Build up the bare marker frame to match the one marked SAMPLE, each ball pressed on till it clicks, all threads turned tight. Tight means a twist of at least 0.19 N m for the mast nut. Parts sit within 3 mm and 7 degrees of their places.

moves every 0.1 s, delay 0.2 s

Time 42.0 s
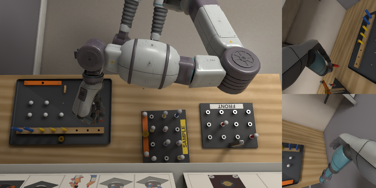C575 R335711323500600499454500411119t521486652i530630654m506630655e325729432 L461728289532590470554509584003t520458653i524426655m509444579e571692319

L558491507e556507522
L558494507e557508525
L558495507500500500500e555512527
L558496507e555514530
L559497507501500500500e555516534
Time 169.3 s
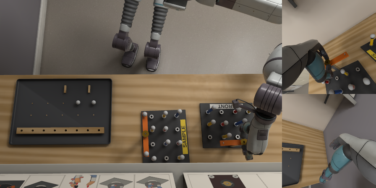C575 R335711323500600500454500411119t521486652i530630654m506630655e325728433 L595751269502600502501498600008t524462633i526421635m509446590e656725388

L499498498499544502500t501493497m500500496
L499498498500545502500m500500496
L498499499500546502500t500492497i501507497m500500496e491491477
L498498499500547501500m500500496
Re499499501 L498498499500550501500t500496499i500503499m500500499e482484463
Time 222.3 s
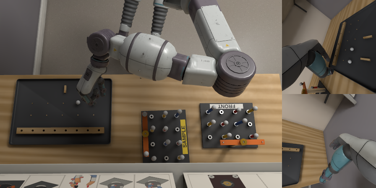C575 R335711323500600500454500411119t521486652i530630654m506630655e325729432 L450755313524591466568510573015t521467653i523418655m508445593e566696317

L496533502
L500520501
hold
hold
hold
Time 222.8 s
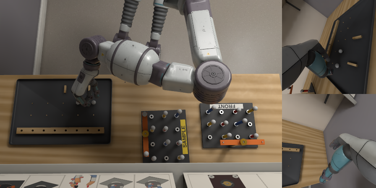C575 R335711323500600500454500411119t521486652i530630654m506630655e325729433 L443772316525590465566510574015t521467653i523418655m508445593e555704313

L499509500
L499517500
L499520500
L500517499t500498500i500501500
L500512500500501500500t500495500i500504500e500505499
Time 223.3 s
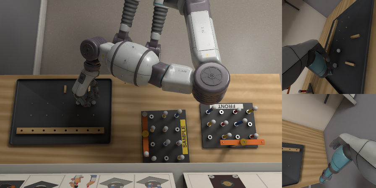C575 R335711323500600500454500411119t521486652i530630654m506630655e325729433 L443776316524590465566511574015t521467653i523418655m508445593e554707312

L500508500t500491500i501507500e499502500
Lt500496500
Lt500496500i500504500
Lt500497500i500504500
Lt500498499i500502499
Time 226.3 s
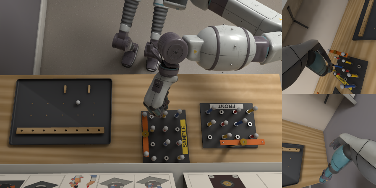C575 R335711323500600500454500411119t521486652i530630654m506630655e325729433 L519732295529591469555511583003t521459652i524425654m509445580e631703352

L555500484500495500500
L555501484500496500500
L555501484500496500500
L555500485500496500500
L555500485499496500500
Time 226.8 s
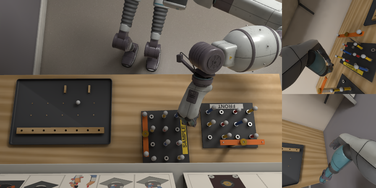C575 R335711323500600500454500411119t521486652i530630654m506630655e325729433 L547732287531591472549510587003t521459652i524425654m509445580e646714370

L555500484499496499500
L555500484500496499500
L555501484500497500500
L555502484499497500500
L555503485499497500500
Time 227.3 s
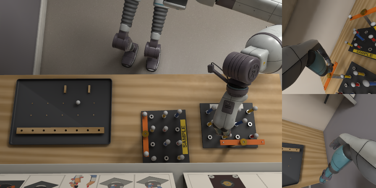C575 R335711323500600500454500411119t521486652i530630654m506630655e325729433 L576732280534591474543510590003t521459652i524425654m509445580e654722385

L554505485e508510519
Re500498501 L551509486500498500500e506510518
L546514487500498499500e505509516
L532517491e504507513
L518520496e503506511
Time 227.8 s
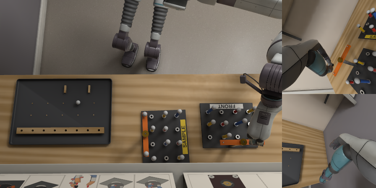C575 R335711323500600500454500411119t521486652i530630654m506630655e325729432 L604735272534591475539510592003t521459652i524425654m509445580e659727396

L506512498499499500500e501503507
L500504499e500501503
Le500501501
hold
hold
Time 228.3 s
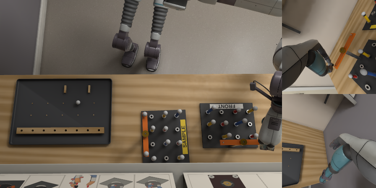C575 R335711323500600500454500411119t521486652i530630654m506630655e325729433 L613741269535590475537511592003t521459652i524425654m509445580e660729401

L500503502498500500500
L500505503497500500500
L500506503497500500500
L500505501
L499505500
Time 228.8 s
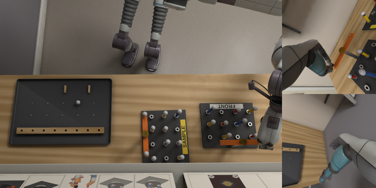C575 R335711323500600500454500411119t521486652i530630654m506630655e325729433 L613742270535590473537513592003t521459652i524425654m509445580e660730402

L500505500
hold
hold
L500500500
hold
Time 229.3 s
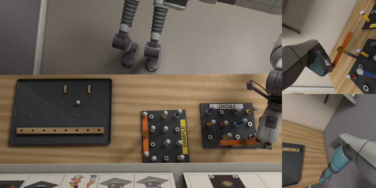C575 R335711323500600500454500411119t521486652i530630654m506630655e325729433 L613745270535589472537514592003t521458652i524425654m509445580e660730404

L500501500t502490497i501510497
L500504500t503484495i503516495
L500508500t503482494i503518494
L500510500m500500499
L501511500
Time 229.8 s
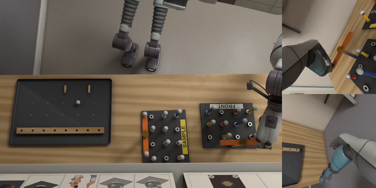C575 R335711323500600500454500411119t521486652i530630654m506630655e325729433 L613745270535589472537514592002t521458652i524426654m509445580e660730404

Lt505483495
hold
hold
L501505499t504483495
L501501499
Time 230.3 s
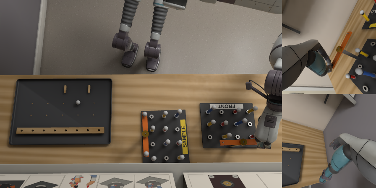C575 R335711323500600499454500411119t521486652i530630654m506630655e325729433 L613745270535589471537515592001t519457652i524425654m509445579e661730405

L501498499
L501497499
L500497500
hold
hold
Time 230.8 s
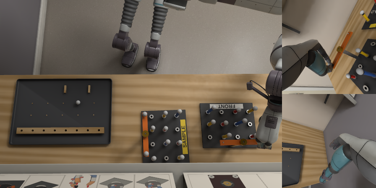C575 R335711323500600500454500411119t521486652i530630654m506630655e325729433 L613745270535589472537514592002t520458652i524426654m509445579e660730404

L500500500t501490497i501509497
L500501500t499500500i500501500
Lt500501500i500499500
L501501500
Lt501501500i500499500
L500500500
L497491501t500505500i499495500m500500501
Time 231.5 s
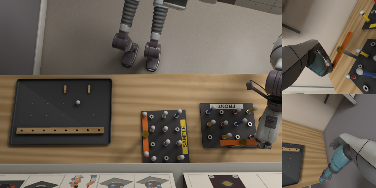C575 R335711323500600500454500411119t521486652i530630654m506630655e325729433 L613745270535589472537514592005t520460653i524424654m509445579e660730404

L490482502t501507500i499493500m500500502
L473482506500501500500m500501509
L457489511i500498500m500501506
L447494513501501499500m500503506
L445496513501501499500m500502505
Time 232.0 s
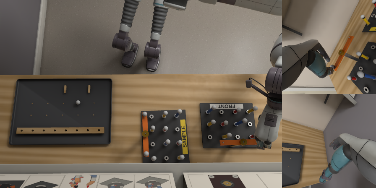C575 R335711323500600500454500411119t521486652i530630654m506630655e325729433 L608740271535589472538514592014t521466653i523417655m509445582e660729401

L444497514m500501504
L444499514501501500500
L444499514501502500500m500499502e487487471
Re499498502 L444500514m500499502e486484469
L445500514500502500500m500499502e483482467
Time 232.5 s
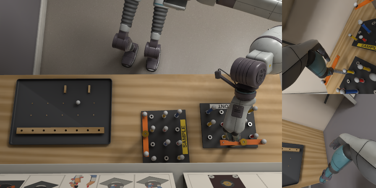C575 R335711323500600500454500411119t521486652i530630654m506630655e325729433 L580738278535589472539514591014t521467653i523417655m509448590e656724389

L443500514m500499502e481482464
L441499514501502500500e478481461
L444501514e475480461
L445501514501502500500
L445501514501502500500
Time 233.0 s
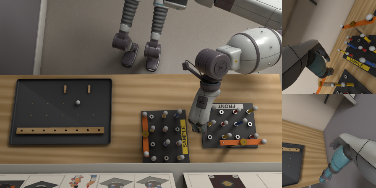C575 R335711323500600500454500411119t521486652i530630654m506630655e325728433 L552738285534589471542513590015t521467653i523417655m509446593e647716371

L444502514501502500500
L444502514501502500500e463480461
L444503514e460479462
L445502513500502500500e456479464
L444503513500502500500e454483464
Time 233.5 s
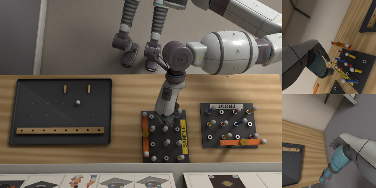C575 R335711323500600500454500411119t521486652i530630654m506630655e325728433 L523739292533590471545512589015t521467653i523417655m509446593e631706350

L445505514501502500500e450485466
L445505514501502500500e447487468
L445505513500502500500e447488471
L445506513500502500500e444488474
L444507514500502500500e443491476
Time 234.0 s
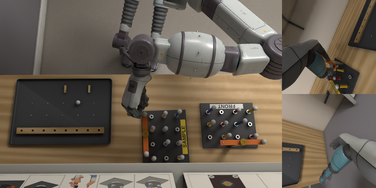C575 R335711323500600500454500411119t521486652i530630654m506630655e325728433 L494741299532590471548511587015t521467653i523417655m509446593e606697332

L445508514500502501500e442492480
L445510514e442496482
L446510513500502500500e442497485
L446513513e442500487
L447515513500502500500e443503490
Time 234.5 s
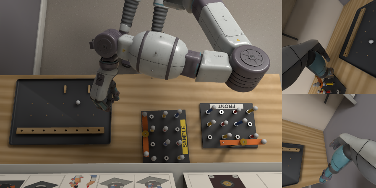C575 R335711323500600500454500411119t521486652i530630654m506630655e325728433 L466744306531590470550511586015t521467653i523417655m509446593e576692320

L447519513e442504493
L449523513e444507495
L453527512500501501500e449514496
L462534510e458518497
L473539506
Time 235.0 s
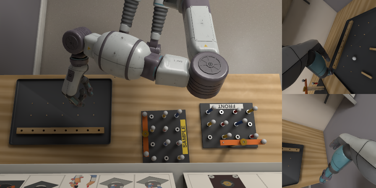C575 R335711323500600500454500411119t521486652i530630654m506630655e325728433 L438753312531590470552510585015t521467653i523417655m509446593e545693315

L485536503
L495529501
L500516500
L501506500
hold
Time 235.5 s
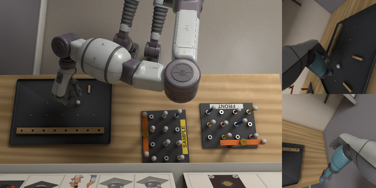C575 R335711323500600500454500411119t521486652i530630654m506630655e325728433 L425770316531591471552510585015t521467653i523417655m509446593e530703313

hold
L500510500499501500500e497502501
L500519501e497508499
L500522501e496509499
L500517500e497510499
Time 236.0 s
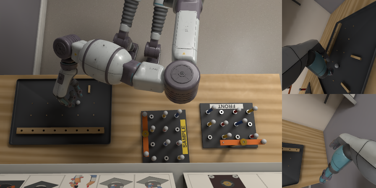C575 R335711323500600500454500411119t521486652i530630654m506630655e325728433 L425773316530590470553511584015t521467653i523417655m509446593e530704313

L500512500t500496500i500504500e499506499
L500508500t500493500i500507500
Lt500490500i501509500
Lt500498500i500502500m500500499
Lt500502500m500499500
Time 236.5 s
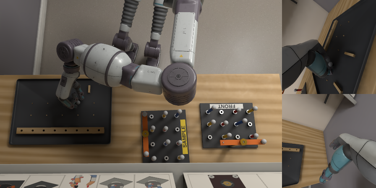C575 R335711323500600500454500411119t521486652i530630654m506630655e325728433 L425781316530590469553511584010t521464653i523421655m509446593e529708313

Lt500500499i500503499m500500499
Lt501494499i501507499m500500497
L500499500t501491498i502510497m500501496
L500491500m500500496
L501481500t500492498i501509497m500500496
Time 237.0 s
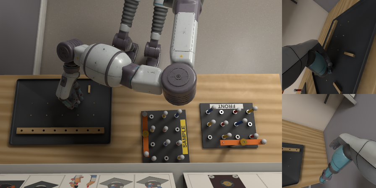C575 R335711323500600500454500411119t521486652i530630654m506630655e325728433 L425781316530590469553511584004t521460652i524425654m509446592e529709313

L504468499t501492498i501508498m500500496
L509458498m500500496e515476503
L517452494m500500496e524471504
L526452492e533474504
L535456489m500500496e543478504
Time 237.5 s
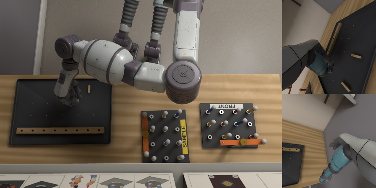C575 R335711323500600500454500411119t521486652i530630654m506630655e325728433 L427770315530590469553511584003t521460653i524427654m509446585e533703313

L541463487e549482505
L545468485e552485507
L547473485m500499498e554491508
L549477484e557495510
L551481484e558499512
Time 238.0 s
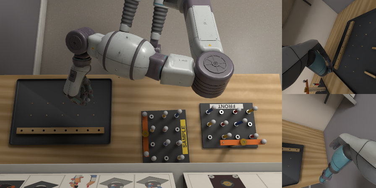C575 R335711323500600500454500411119t521486652i530630654m506630655e325728433 L445749310530590469553511584003t521460653i524427654m509446580e555692316

L553483483e559501515
L553485483e559505517
L553488483e558506520
L554490483501500500500e557507524
L554491483
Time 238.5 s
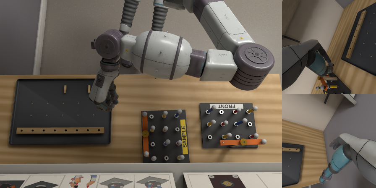C575 R335711323500600499454500411119t521486652i530630654m506630655e325728433 L471738301530590469553512584004t521460653i524427654m509445579e585692323

L554492483
L554494483e550515529
L555495482e549515532
L555495483e547516534
L555496483e543518534
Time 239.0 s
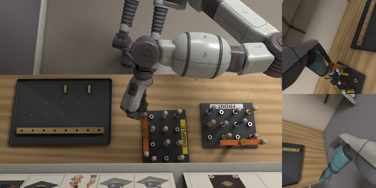C575 R335711323500600500454500411119t521486652i530630654m506630655e325728434 L499734293530590469554511584004t521460653i524427654m509445579e613698337

L554497483e539518534
L554498482e536517535
L555499482
L555499482
L555501483
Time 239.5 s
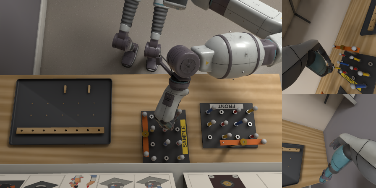C575 R335711323500600500454500411119t521486652i530630654m506630655e325728433 L528732284530590469553511584004t521460653i524427654m509445579e635707355

L554501483
L554503483
L554505483
L552509483
L546514485
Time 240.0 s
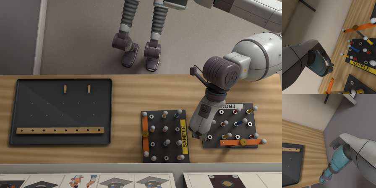C575 R335711323500600500454500411119t521486652i530630654m506630655e325728433 L556732275530590469553510584004t521460653i524427654m509445579e648716372

L531518490
L516519495
L505513498
hold
hold
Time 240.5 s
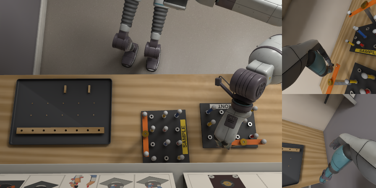C575 R335711323500600500454500411119t521486652i530630654m506630655e325728433 L576739269530590470553510584004t521460653i524427654m509445579e654722383

L500500501
hold
hold
L499503500t502491498i501507498m500499500
L498506501501500501500
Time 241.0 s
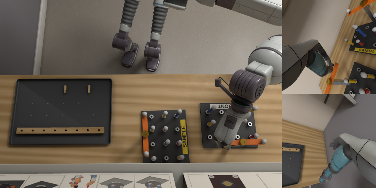C575 R335711323500600500454500411119t521486652i530630654m506630655e325728433 L576741269531590469553511584004t521460653i524427654m509445579e654723384

L498507501
L499506500
L500505500
L500504500
L500504500
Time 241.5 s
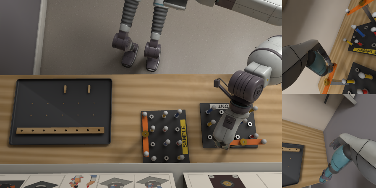C575 R335711323500600500454500411119t521486652i530630654m506630655e325728433 L575743269530591470553510584004t522459653i524426655m509444579e654723384

hold
hold
L501500499
L501497499
L502497498
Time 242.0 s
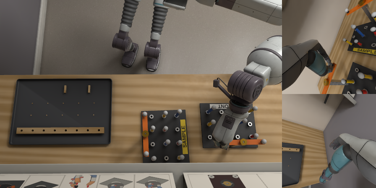C575 R335711323500600500454500411119t521486652i530630654m506630655e325728433 L575744269530591470553511584004t521459653i524426655m509444579e654723384

L502498498
L501501499
L500503499
L500504500
L500504500
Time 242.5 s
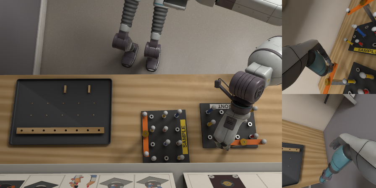C575 R335711323500600500454500411119t521486652i530630654m506630655e325728433 L576743269530591470553510584004t522459653i524426655m509444579e654723384

L500504500
hold
hold
L501500500
L501497500
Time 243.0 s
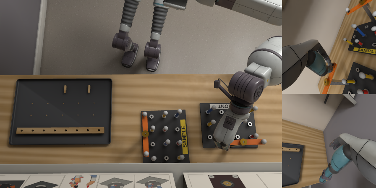C575 R335711323500600500454500411119t521486652i530630654m506630655e325728433 L576744269530591470553511584003t521459653i524426655m509444579e654723384

L501497500
hold
L500501501
L500503500
L500504500
